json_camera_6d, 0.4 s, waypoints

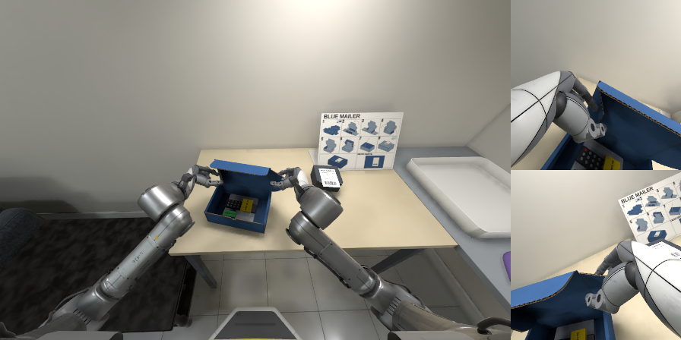R 76 33 626, -68 9 73, 55 -60 58, 17, tips 15 28 134, 17 76 135, 6 47 82, -11 43 71. L -140 30 639, 73 14 67, 46 63 -63, 15, tips 15 -28 134, 16 -72 133, 7 -47 75, -11 -43 71. Base. Head 0 45. Camera 667, 0 -71 -71
{"right": {"position": [0.076, 0.033, 0.626], "rotation": [-0.491, -0.794, -0.359, 0.548, -0.601, 0.582], "gripper": 0.017, "thumb": [0.015, 0.028, 0.134], "index": [0.017, 0.076, 0.135], "middle": [0.006, 0.047, 0.082], "ring": [-0.011, 0.043, 0.071]}, "left": {"position": [-0.140, 0.030, 0.639], "rotation": [0.508, -0.765, -0.395, 0.457, 0.629, -0.629], "gripper": 0.015, "thumb": [0.015, -0.028, 0.134], "index": [0.016, -0.072, 0.133], "middle": [0.007, -0.047, 0.075], "ring": [-0.011, -0.043, 0.071]}, "base": [0.000, 0.000, 0.000], "head": [0.000, 0.785]}

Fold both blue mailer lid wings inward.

{"right": {"position": [0.098, 0.036, 0.629], "rotation": [-0.500, -0.781, -0.374, 0.502, -0.613, 0.610], "gripper": 0.016, "thumb": [0.015, 0.027, 0.135], "index": [0.016, 0.072, 0.136], "middle": [0.007, 0.049, 0.085], "ring": [-0.011, 0.044, 0.071]}, "left": {"position": [-0.166, 0.027, 0.640], "rotation": [0.528, -0.744, -0.410, 0.410, 0.646, -0.644], "gripper": 0.017, "thumb": [0.015, -0.027, 0.134], "index": [0.016, -0.075, 0.135], "middle": [0.007, -0.047, 0.078], "ring": [-0.011, -0.043, 0.071]}, "base": [0.000, 0.000, 0.000], "head": [0.000, 0.784]}
